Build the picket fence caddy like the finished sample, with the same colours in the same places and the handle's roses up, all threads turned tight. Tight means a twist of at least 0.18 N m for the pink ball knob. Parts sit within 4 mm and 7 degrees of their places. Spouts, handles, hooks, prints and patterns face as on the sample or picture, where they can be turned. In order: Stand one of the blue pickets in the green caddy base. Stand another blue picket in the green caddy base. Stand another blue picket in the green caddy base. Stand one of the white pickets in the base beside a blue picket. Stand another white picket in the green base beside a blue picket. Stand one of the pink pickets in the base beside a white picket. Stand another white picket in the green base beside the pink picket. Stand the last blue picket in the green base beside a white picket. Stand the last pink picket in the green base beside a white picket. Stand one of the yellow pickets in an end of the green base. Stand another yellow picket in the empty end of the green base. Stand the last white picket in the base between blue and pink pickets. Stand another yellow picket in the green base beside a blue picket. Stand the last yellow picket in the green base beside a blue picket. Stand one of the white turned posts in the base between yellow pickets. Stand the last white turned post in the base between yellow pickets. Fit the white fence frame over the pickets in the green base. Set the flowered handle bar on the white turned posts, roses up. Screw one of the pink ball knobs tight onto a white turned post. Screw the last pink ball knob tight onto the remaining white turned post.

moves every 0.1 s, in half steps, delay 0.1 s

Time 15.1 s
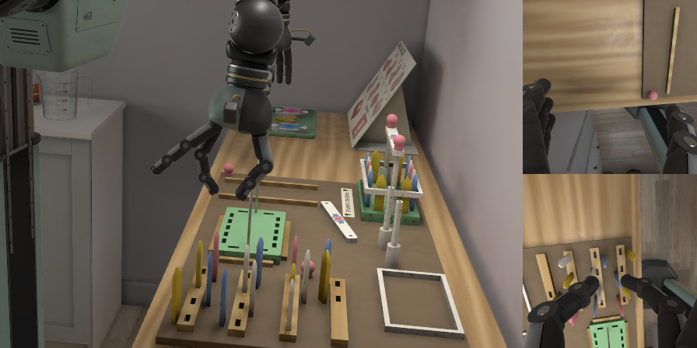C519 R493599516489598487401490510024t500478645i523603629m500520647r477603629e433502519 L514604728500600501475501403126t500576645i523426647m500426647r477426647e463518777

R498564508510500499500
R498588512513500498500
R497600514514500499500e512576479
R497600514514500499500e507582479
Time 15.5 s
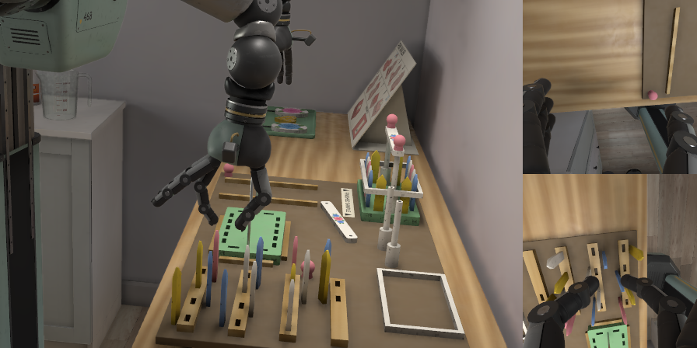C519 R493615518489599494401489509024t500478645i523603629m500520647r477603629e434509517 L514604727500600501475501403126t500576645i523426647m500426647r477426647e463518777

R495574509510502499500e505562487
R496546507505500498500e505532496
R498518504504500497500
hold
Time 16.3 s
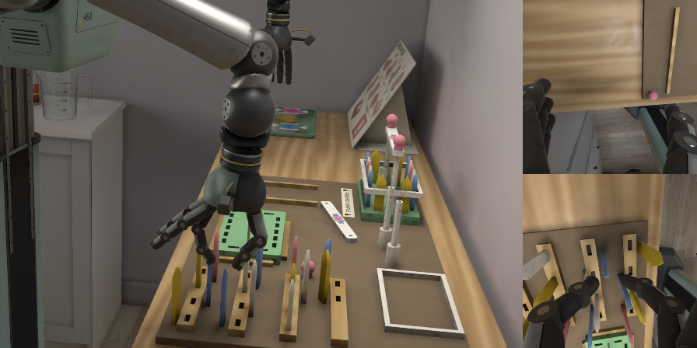C519 R493629520490599501401490509024t500478645i523603629m500520647r477603629e435522514 L514604727500600501475501403126t500576645i523426647m500426647r477426647e463518777

R498520499499500502500t500505500e509526500
R496520498t500505500m500495500e505528498
R496516498t500505500m500495500e506516501
R497508501t500505500m500495500
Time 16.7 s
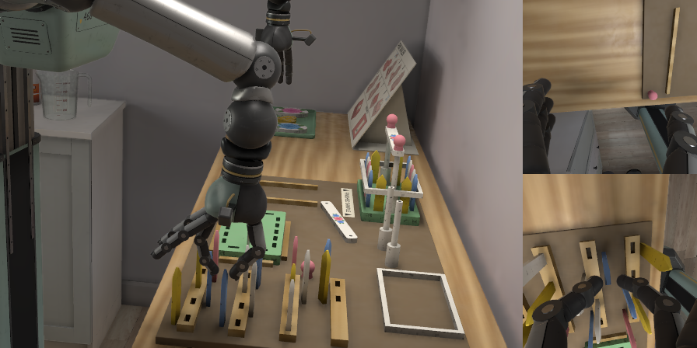C519 R493634520489599501401489509014t500483645i523603629m500515647r477603629e436526514 L514604727500600501475501403126t500576645i523426647m500426647r477426647e463517777

R499502502t500505500m500495500
Rt500505500m500495500
Rt500505500m500495500
Rt500501499m500499499
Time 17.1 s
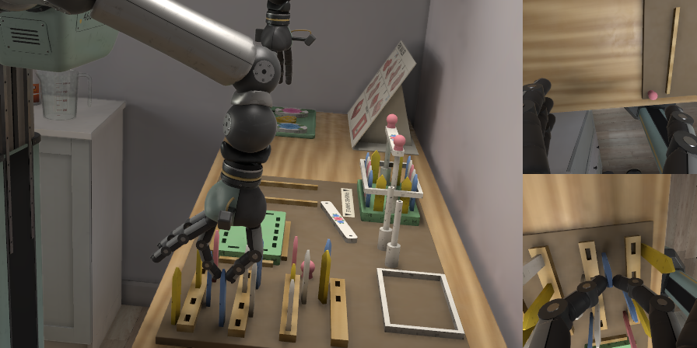C519 R493635520489599501401489509004t500488645i523603629m500510647r477603629e437527514 L514604727500600501475501403126t500576645i523426647m500426647r477426647e463517777

Rt500506497i500498502m500491495r500498502
Rt500511495i500494505m500482491r500494505
Rt500514493m500478489
R497496501i500494505r500494505
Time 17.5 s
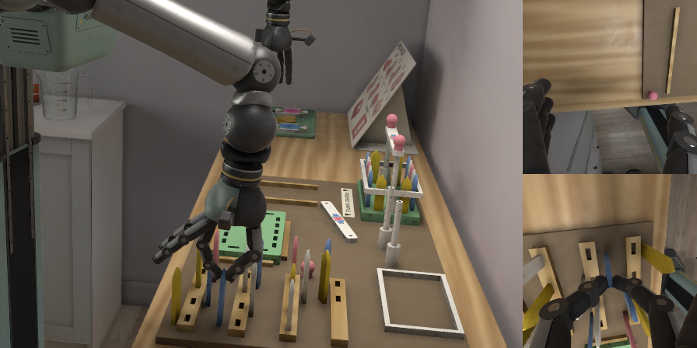C519 R493635520489599501401489509001t500489645i523599632m500508646r477599632e437527514 L514604727500600501475501403126t500576645i523426647m500426647r477426647e463517777

R497482501t500514493i500494505r500494505
R497462501i500494505r500494505
R498430504i500493505r500493505
R497406510e489450503
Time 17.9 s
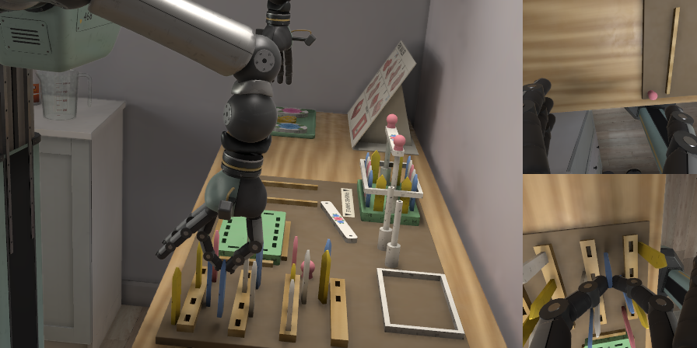C519 R493629520489599501401489509001t500490644i523593637m500508646r477593637e436525513 L514604727500600501475501403126t500576645i523426647m500426647r477426647e463517777

R497404535e492448507
R497416564i500496502r500496502e499456511
R495448588e512470516
R496476603i500496502r500496502e525478521
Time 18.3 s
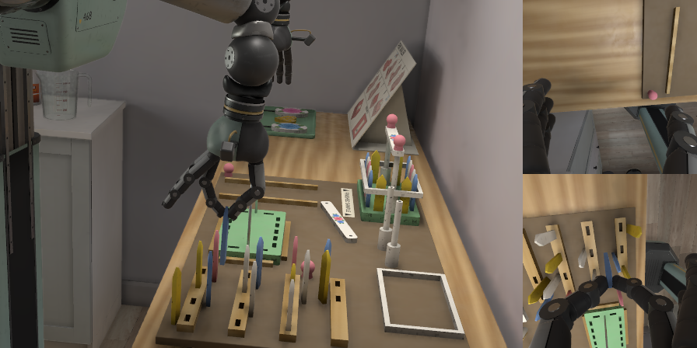C519 R493610530490599500401490509001t500490644i523587641m500508646r477587641e433515514 L514604727500600501475501403126t500576645i523426647m500426647r477426647e463518777

R496494610502498501500i500495502r500495503e534484526
R496498610e537490527
R494500611i500495502r500496502e543496530
R494500611i500496502r500498501e547494535
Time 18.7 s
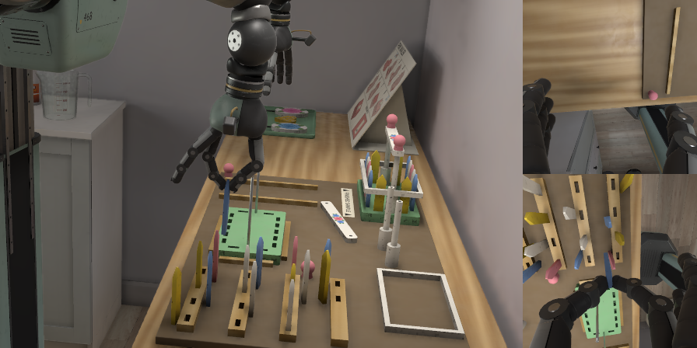C519 R492609553489599500401489508001t500490644i523581643m500508646r477582644e438511519 L514604727500600501475501403126t500576645i523426647m500426647r477426647e463518776

R494500611e548480545
R495502609501498498500e551480553
R496512607e553496552
R494528597e556516551
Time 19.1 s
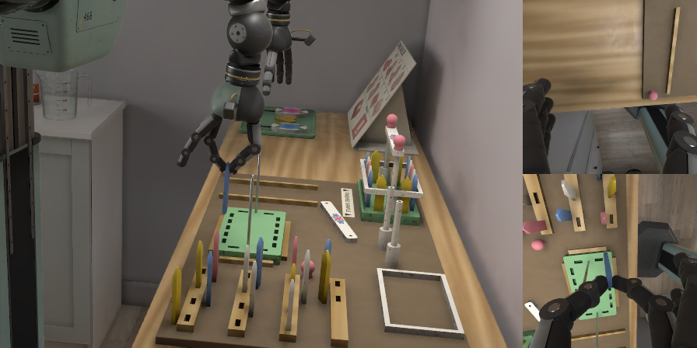C519 R491610577490599500401490508001t500490644i523578645m500508646r477581644e449508528 L514604728500600501475501403126t500576645i523426647m500426647r477426647e463518777

R496560566e549538539
R497584530e538562519
R497576510e524560506
R496550500
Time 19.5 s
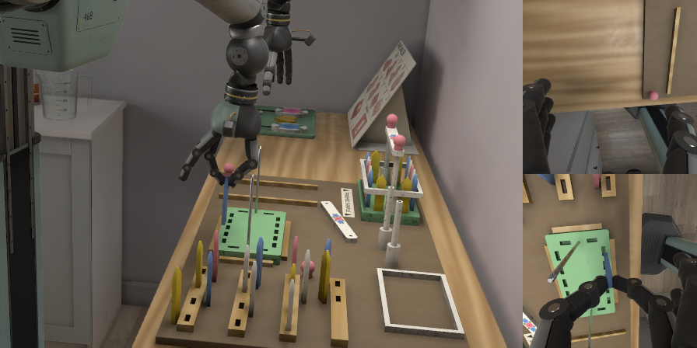C519 R491623590489599500401489508001t500490644i523578645m500508646r477581644e459515537 L514604728500600501475501403126t500576645i523426647m500426647r477426647e463517776

R496522498
hold
R498498499
hold
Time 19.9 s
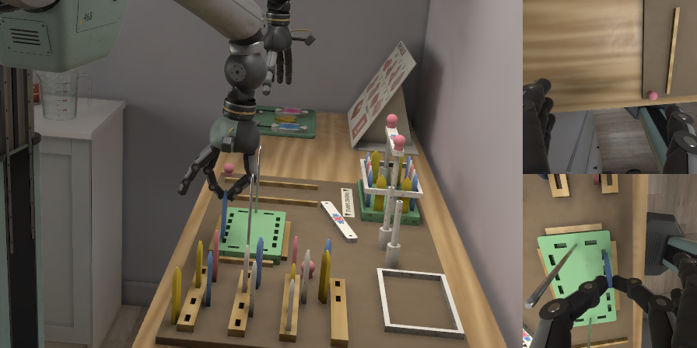C519 R490628590490599501401490508001t500490644i523578645m500508646r477581644e461520537 L514604728500600501475501403126t500576645i523426647m500426647r477426647e463518777

hold
hold
R497498496
R497498496
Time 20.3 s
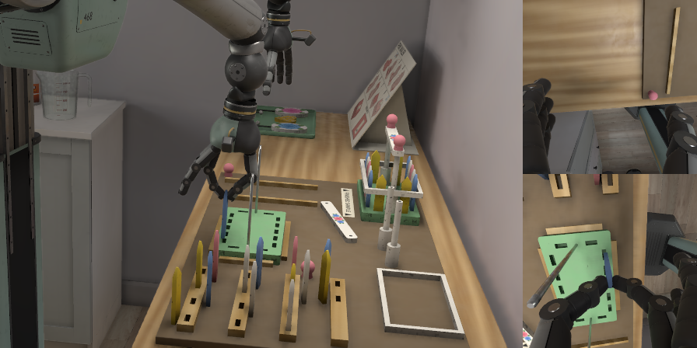C519 R491628590490599501401490508001t500490644i523578645m500508646r477581644e461520537 L514604728500600501475501403126t500576645i523426647m500426647r477426647e463518777

hold
hold
R497500496
R498502495
R501504494
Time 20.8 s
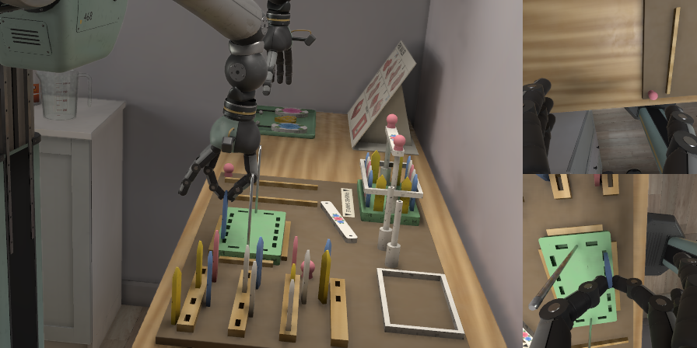C519 R491628589490599501401490508001t500490644i523578645m500508646r477581644e460520536 L514604728500600501475501403126t500576645i523426647m500426647r477426647e463518777

R500504496500498500500
R499506497
R498506499
R498506499
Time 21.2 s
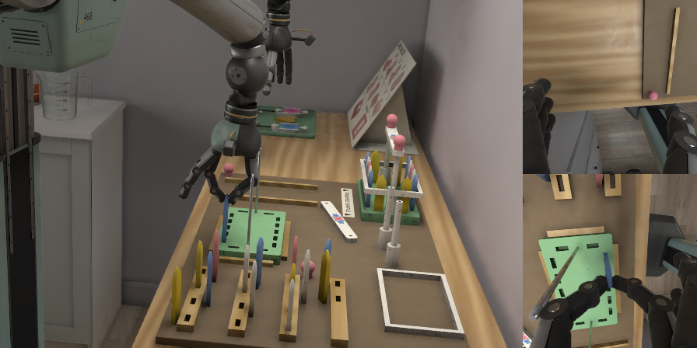C519 R491630589489599501401489507001t500490644i523578645m500508646r477581644e461521537 L514604728500600501475501403126t500576645i523426647m500426647r477426647e463518777

R496504498
R494506499499500497500
R494506499
R496506500499500497500
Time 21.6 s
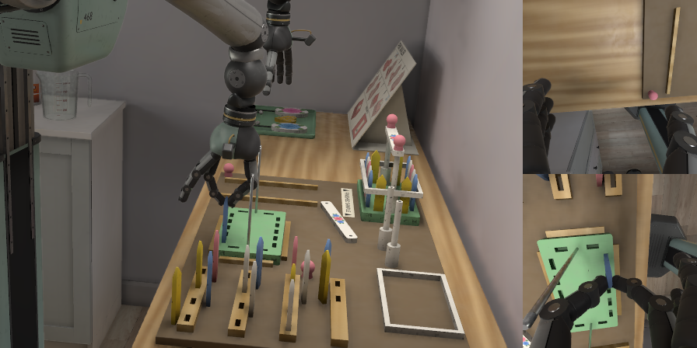C519 R491631589490600500401490507001t500490644i523578645m500508646r477581644e461522537 L514604728500600501475501403126t500576645i523426647m500426647r477426647e463518777

R496504498
R496506498
R498506499
R498506499
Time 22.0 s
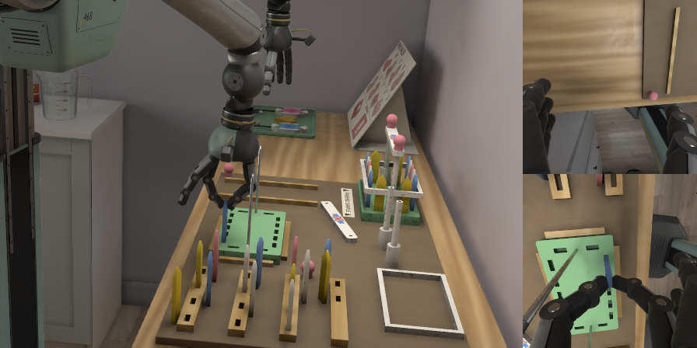C519 R491633589491600500401491507001t500490644i523578645m500508646r477581644e461523536 L514604728500600501475501403126t500576645i523426647m500426647r477426647e463518777

hold
hold
R496498498t500510495m500485493
Rt500504499m500495498
Rt500499500m500501500
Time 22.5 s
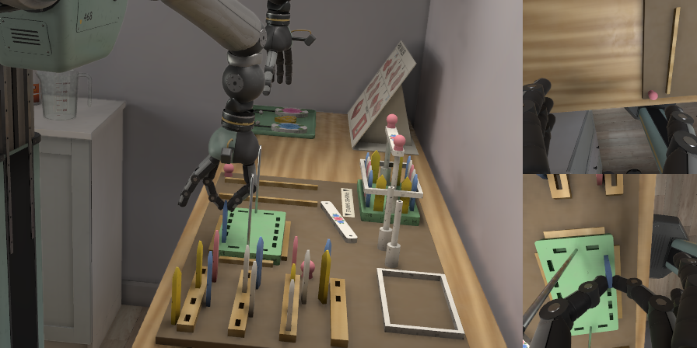C519 R491633589491600500401491507001t500490644i523578645m500508646r477581644e461523537 L514604728500600501475501403126t500576645i523426647m500426647r477426647e463518777

hold
Rt500499500
R498496499t500499500m500500499
R498482499t500497500m500502500
R496462498t500492500i500508496m500507500r500507496
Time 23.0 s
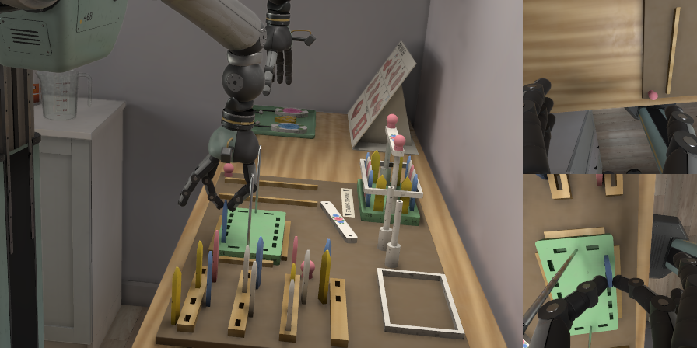C519 R491632589491600500401491507005t500488645i523578645m500511646r477581644e461523536 L514604728500600501475501403126t500576645i523426647m500426647r477426647e463518777

R496430500t500490500i500515491m500510501r500513492
R497408496t500493500i500516490m500508500r500513492
R495414477t500496500i500515490m500504500r500512491e470448484
R494438453502498501500i500512492r500510492e461460472
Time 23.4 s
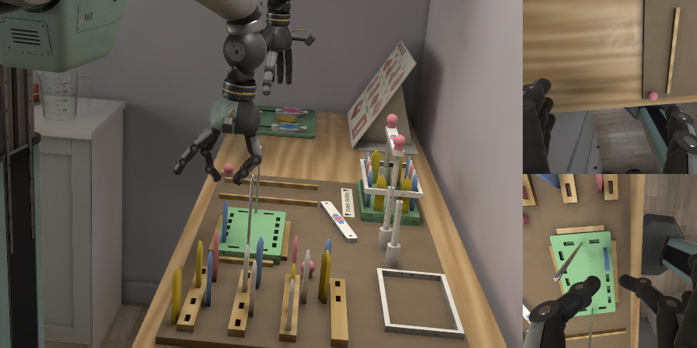C519 R491617588492600500401492507022t500479645i523592637m500519646r477593637e458516535 L514604728500600501475501403126t500576645i523426647m500426647r477426647e463518777

R492466423502496501500t500499500i500508494r500508493e453480461
R490490398499494502500e450496454
R488498389499492502500e446502452
R488502389501492503500i500501499e449506456
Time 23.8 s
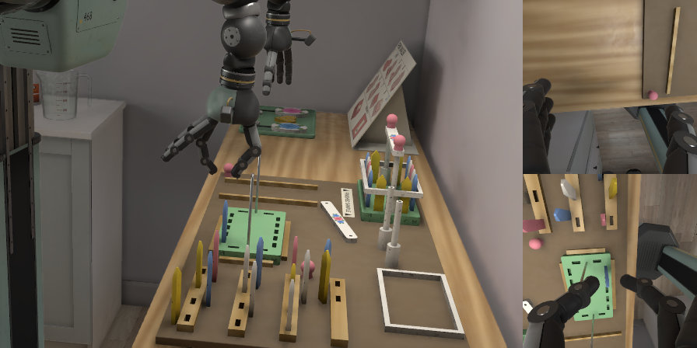C519 R489611571491600500400491503024t500478645i523602630m500520646r477601630e447510526 L514604728500600501475501403126t500576645i523426647m500426647r477426647e463518776

R489514391499492502500e453512461
R488532397499494502500r500501500e463520468
R489552405500494500500e474526477
R492566416498494499500e484536480
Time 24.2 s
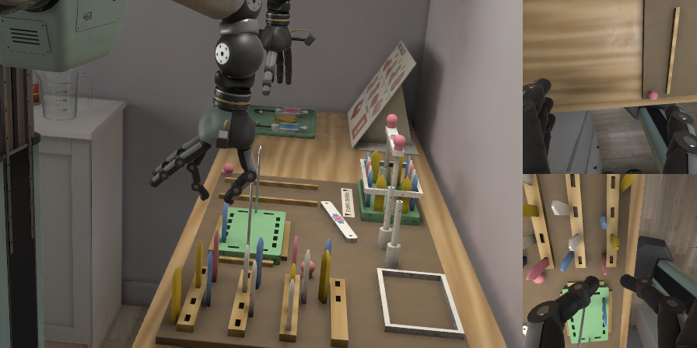C519 R488616548489599500401489498024t500478645i523602629m500520646r477603629e437513517 L514604728500600501475501403126t500576645i523426647m500426647r477426647e463518777

R494560437498496499500e497532489
R495544456
R496520477498498499500
hold
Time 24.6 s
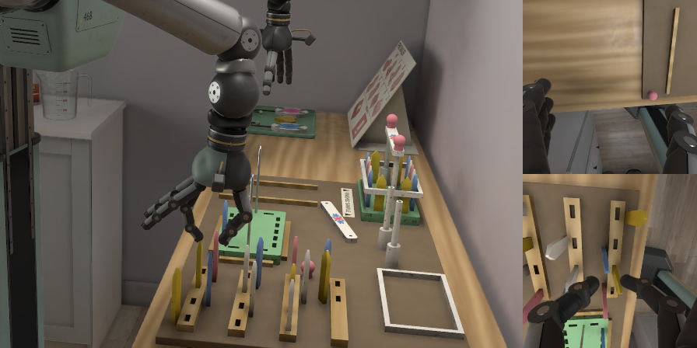C519 R487627536489599500401489495024t500478645i523602629m500520646r477603629e434519514 L514604727500600501475501403126t500576645i523426647m500426647r477426647e463517777

hold
hold
hold
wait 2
R498498504
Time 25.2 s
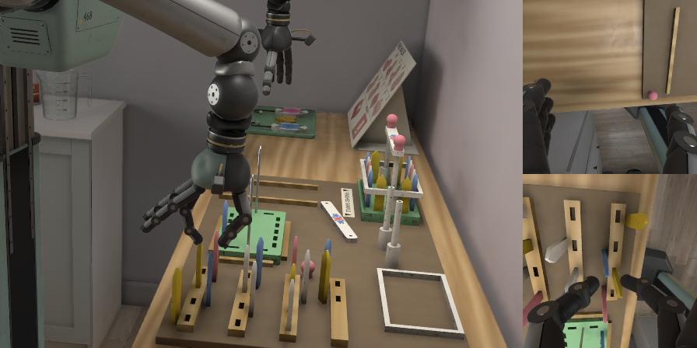C519 R487627535490599499401490495024t500478645i523602629m500520646r477603629e434519514 L514604727500600501475501403126t500576645i523426647m500426647r477426647e463517777

hold
hold
hold
R498510499t500503500m500497500
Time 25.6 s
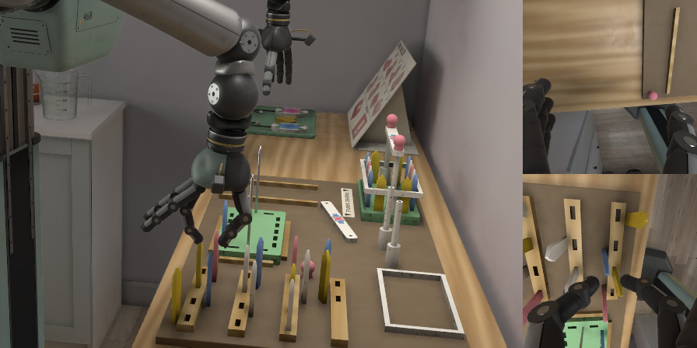C519 R487627536490599499401490495024t500478645i523602629m500520646r477603629e434519514 L514604727500600501475501403126t500576645i523426647m500426647r477426647e463517777

R496522498500502500500t500505500m500496500e507522499
R496528498m500496500e505534496
R496526498t500505500m500496500
R498518499t500505500m500496500
